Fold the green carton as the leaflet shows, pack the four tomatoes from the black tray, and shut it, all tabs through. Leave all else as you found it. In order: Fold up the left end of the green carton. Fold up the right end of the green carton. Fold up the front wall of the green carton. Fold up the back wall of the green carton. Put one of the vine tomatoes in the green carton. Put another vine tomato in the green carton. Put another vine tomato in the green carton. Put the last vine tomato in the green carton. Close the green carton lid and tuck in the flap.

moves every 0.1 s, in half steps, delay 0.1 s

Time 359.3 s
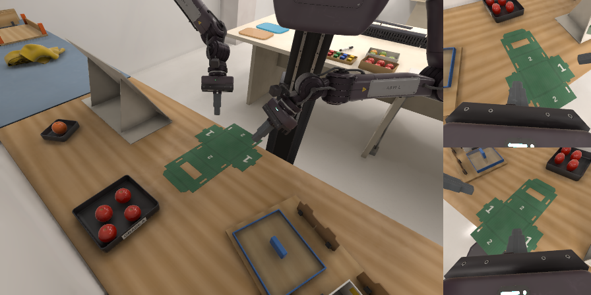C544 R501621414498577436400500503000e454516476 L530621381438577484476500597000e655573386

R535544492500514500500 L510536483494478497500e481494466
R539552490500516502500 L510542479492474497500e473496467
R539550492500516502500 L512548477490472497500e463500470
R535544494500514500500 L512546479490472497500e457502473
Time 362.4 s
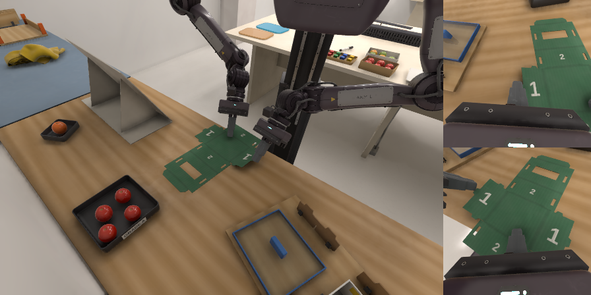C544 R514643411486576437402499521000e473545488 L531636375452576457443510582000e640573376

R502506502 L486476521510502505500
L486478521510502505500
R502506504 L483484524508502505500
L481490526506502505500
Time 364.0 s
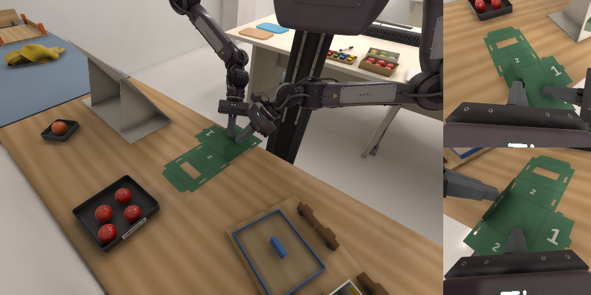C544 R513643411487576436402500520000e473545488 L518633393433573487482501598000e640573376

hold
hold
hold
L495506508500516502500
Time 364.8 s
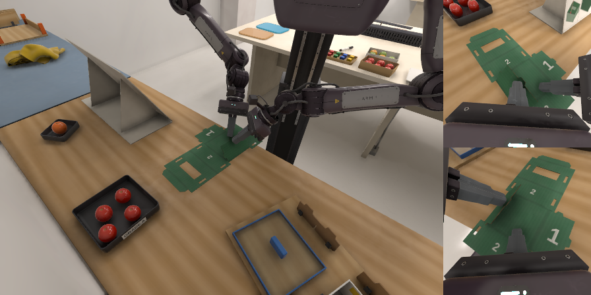C544 R513643411487576436402500520000e473545488 L516635395431572501502501600000e638572373

L493516509500536502500
L497516506500538502500
L500514504502534502500
L500506502502520502500
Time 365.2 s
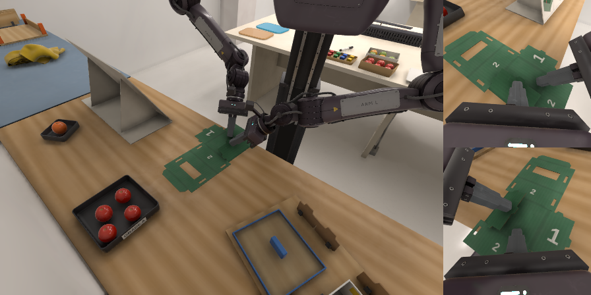C544 R513643411487576436402500520000e473545488 L514640397433571523533501594000e632569367

L502500502
hold
hold
hold
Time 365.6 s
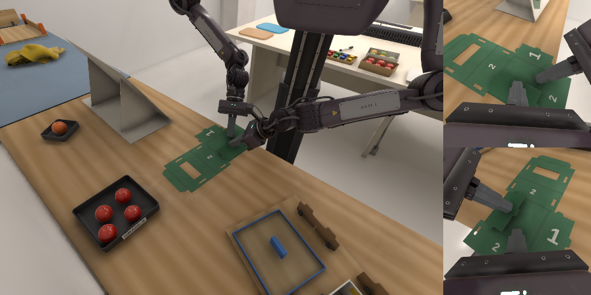C544 R513643411487576436402500520000e473545488 L514640397434570527538500592000e631568366

hold
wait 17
L502498500
L509484495
L516470486
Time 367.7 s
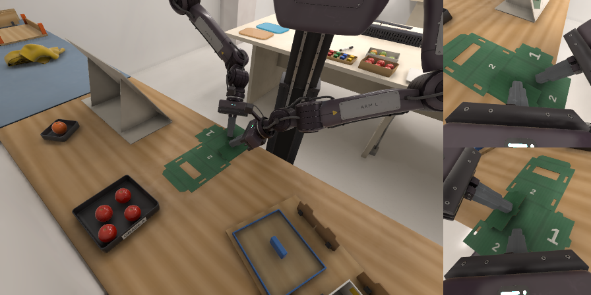C544 R513643411487576436402500520000e473545488 L514639396434570527538500592000e632568365

L529466471e532486485
L538466462e540482484
L540476462e538482484
L538490466
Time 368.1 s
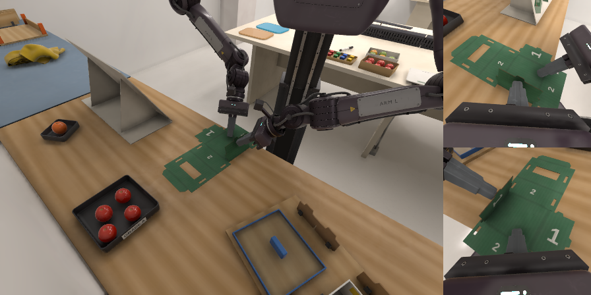C544 R513643411487576436402500520000e473545488 L522632389434571527538500593000e640564362

L529498471
L522502478
L513502489
L506502497
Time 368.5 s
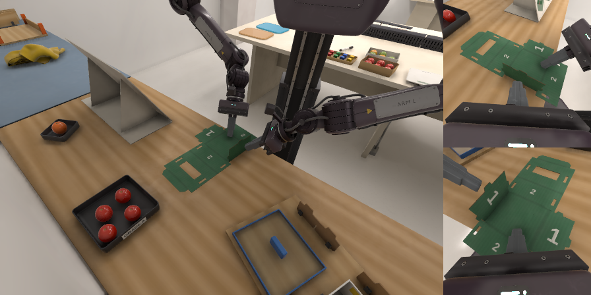C544 R513643411487576436402500520000e473545488 L527632384434570527538500592000e645562360

hold
hold
R495484506 L512500519498492498500
R487464511502502500500 L526502537498482496500
R470466517502512502500 L539502552498474496500
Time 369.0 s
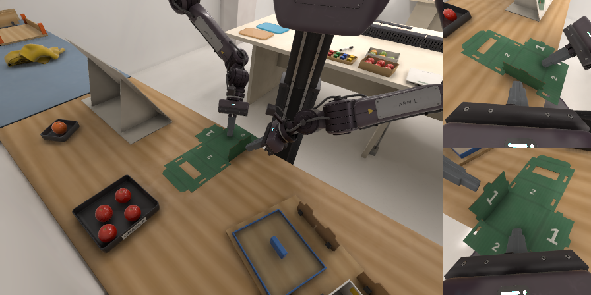C544 R512641411487576437402500521000e470542487 L528632386434571524534500594000e648563363

R453484525503524506500 L542502561499468494500
R443496528503530508500 L526506559499464494500
R437500530503532508500 L501510550498464496500
R434502531503532508500 L477514544498466496500
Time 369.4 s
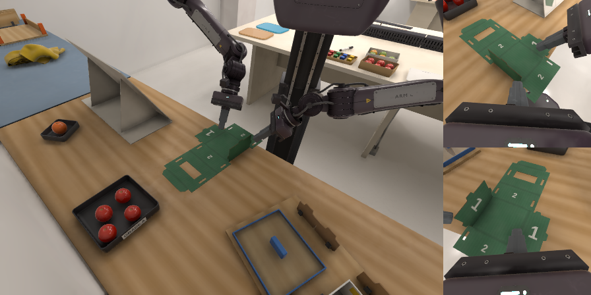C544 R501638417472577442408495538000e470540489 L534634398434574507510500600000e654568373

R436502532503530508500 L464518535498466496500
R445502528503528506500 L456516518500474496500
R457502524503524506500 L456512501500484498500
R472506515502516504500 L467512491
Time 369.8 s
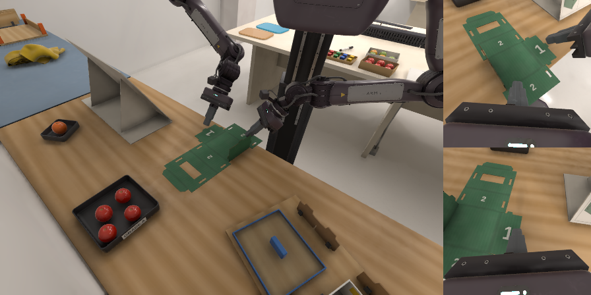C544 R488638423457576452419490557000e470539490 L526637404436577492488500599000e643575381

R487512509500508502500 L483516490
R496514504 L492518495
R500514502 L498518500
R502516502 L500518502
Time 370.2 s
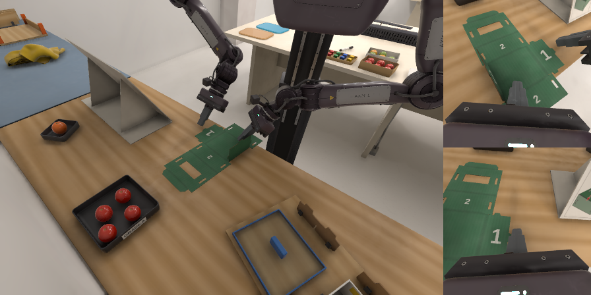C544 R485641425453576455422488562000e472541490 L522641402436577491487500599000e640576382

R502516500 L502516500
R502508500 L504510500
hold
R502502500502500500500
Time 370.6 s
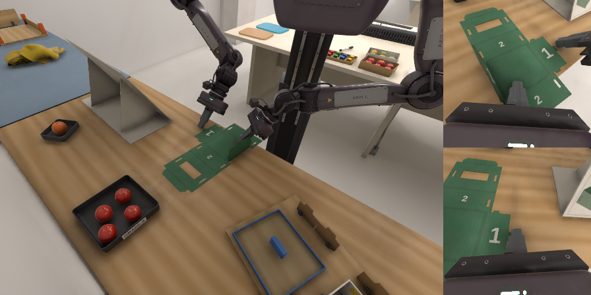C544 R485643425453576455422488562000e472542490 L521643402436576491487500599000e639576382

hold
hold
R506502497 L502506502
R511502491
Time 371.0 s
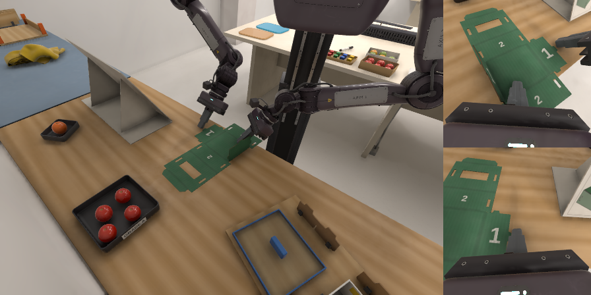C544 R485643425453576455422488562000e473542490 L521643402436576491487500599000e639576382

R513502489
L502506502
R509500493
R509498495
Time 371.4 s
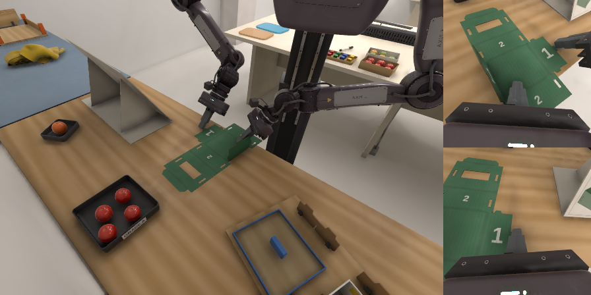C544 R485643424452576456423487562000e474543490 L521643402436576491486501599000e639576382

R507494495
R507488495
R509482495
R511478495
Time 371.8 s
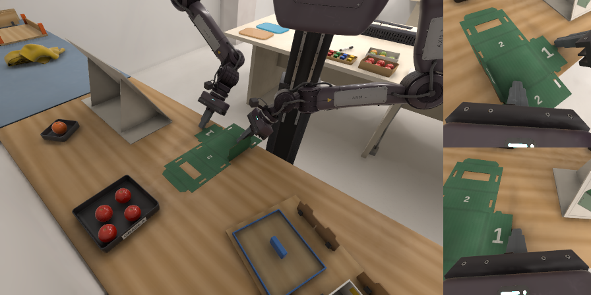C544 R486642423452576456422487562000e473542490 L521643402436576491486501599000e639576382

R511474493496500496500
R515472490495498493500
R517472488493498491500
R518474486493498491500
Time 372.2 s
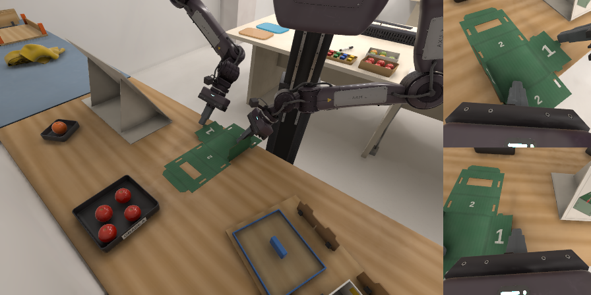C544 R487636422454576454422490562000e470539490 L521643402436576491486501599000e639576382

R520476484493498491500 L504506502
R522478482495498491500 L504506500
R522484480495500493500
R524490478495500493500
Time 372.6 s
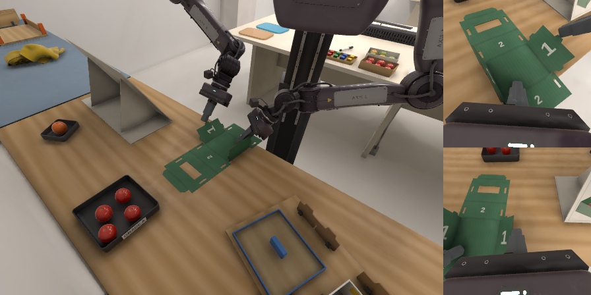C544 R489631419458576451422497562000e469537489 L521643402436576491486500599000e639576382

R527496475
R529502473
R525502476
R522502480500496500500
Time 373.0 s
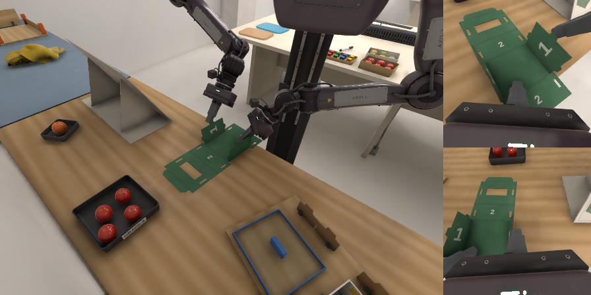C544 R494630414460576450422500562000e472542490 L521643402436576491487500599000e639576382

R525500489498482500500
R529500495498466502500
R527502493496462502500
R522504484496462502500
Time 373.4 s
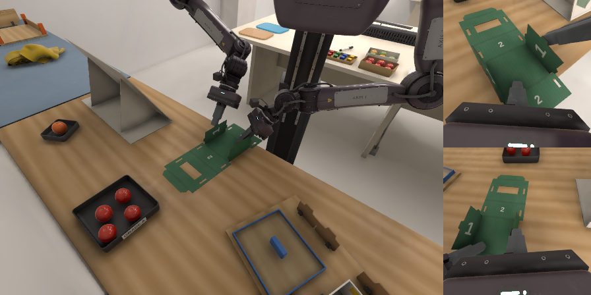C544 R499631412466576444414500551000e471541489 L521643402436576491487500599000e639576382

R520506482496464502500
R518508484496466502500
R511506493498478500500
R504502498
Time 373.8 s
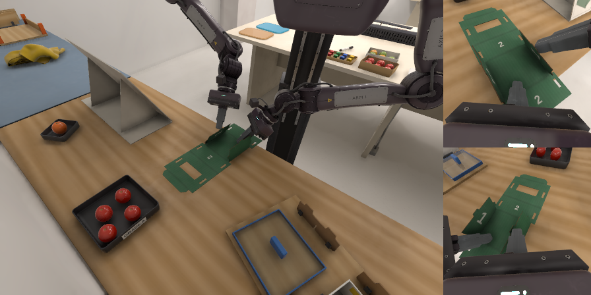C544 R503632408482573434403500526000e465536486 L521643402436576491487500599000e639576382

hold
hold
R509504493498486502500
R513512487498470502500
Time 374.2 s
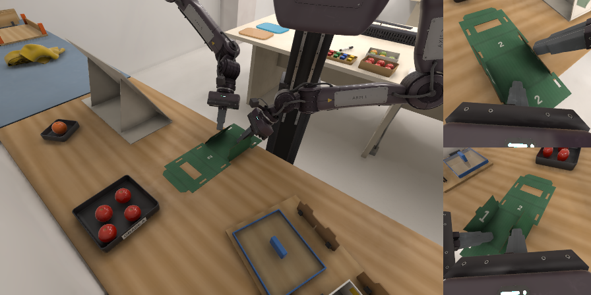C544 R504633408486573433402500521000e464535484 L521643402436576491487500599000e639576382

R513516487498464500500
R513518487498464500500
R511518491498464500500
R509516493498464500500
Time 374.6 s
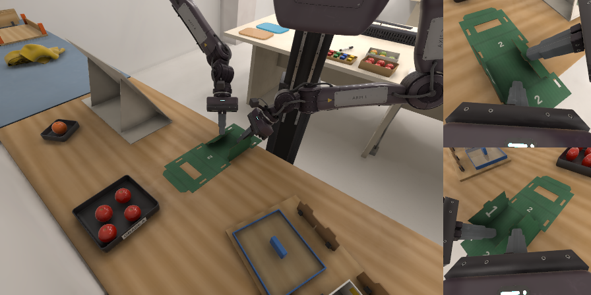C544 R506637404504572431400500494000e460532481 L521643402436576491487500599000e639576382

R507514495498464500500
R506512497498466500500
R504508500498478500500
hold
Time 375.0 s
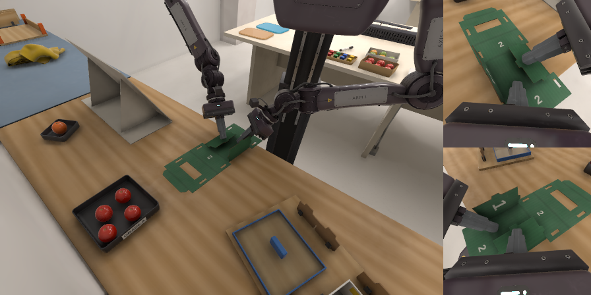C544 R507640403522571433405500469000e458530478 L521643402436576491487500599000e639576382

hold
hold
hold
hold
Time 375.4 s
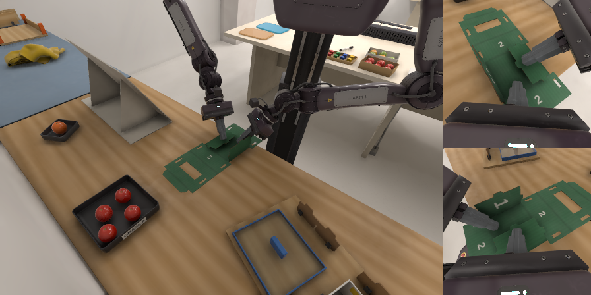C544 R507640403522571433405500468000e458530478 L521643402436576491487500599000e639576382

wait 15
R500496502
R495484508
R488470517
R475464530
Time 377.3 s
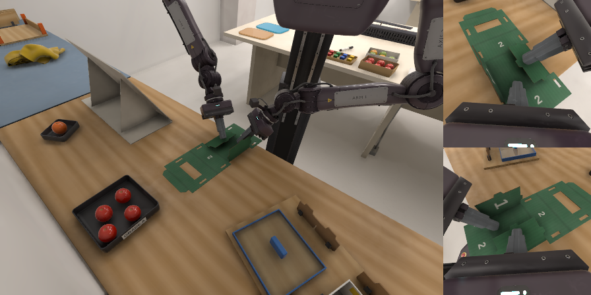C544 R507638404523571433405500468000e457528478 L521643402436576491487500599000e639576382

R466466539
R464478540
R466490539
R472500533
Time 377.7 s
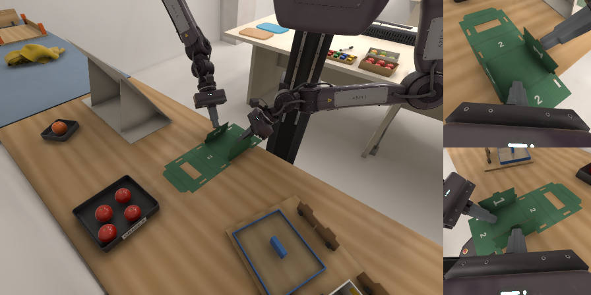C544 R499632413523571433405500468000e453515474 L521643402436576491487500599000e639576382

R481504524
R491502513
hold
hold
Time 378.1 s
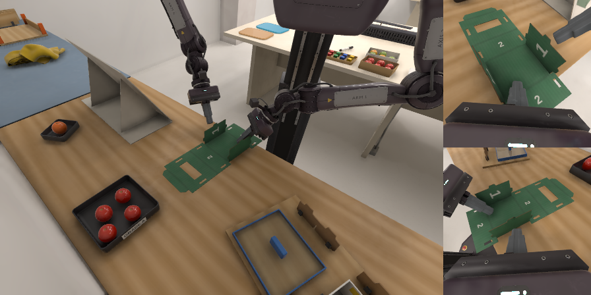C544 R495632417523571433405500468000e453514473 L521643402436576491487500599000e639576382

hold
R517502510502500500500 L504480502500504498500e506498501
R534504522 L504452502500508498500e513496493
R547504531504500502500 L502424504500512500500e516492486
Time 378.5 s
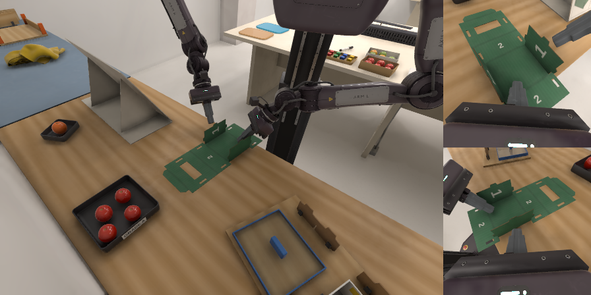C544 R498633419523571434405500468000e453515474 L521638402436577493489500599000e641575381

R557506536506498503500 L498412502500516500500e510492485
R567508535506498501500 L480428480500522500500
R570510527504496500500 L458454457500528500500
R572510507506490499500 L444480442500532500500
